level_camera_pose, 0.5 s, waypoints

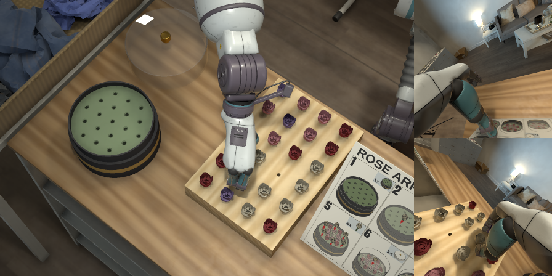R 43 1345 600, 0 100 -1, -16 -1 -99, 24, tips 22 27 153, 22 88 154, 9 54 93. L 387 1146 290, 0 100 0, 30 0 95, 119, tips 21 13 152, 30 -130 154, 6 -130 154. Camera 1441, -2 89 45, 100 3 0
R511836400500600499484499401024t500500500i500500500m500500500 L597787323500600500530500595119t500500500i500500500m500500500

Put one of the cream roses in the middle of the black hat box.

R511840400500600499483499401015t499506500i501494500 L597787322
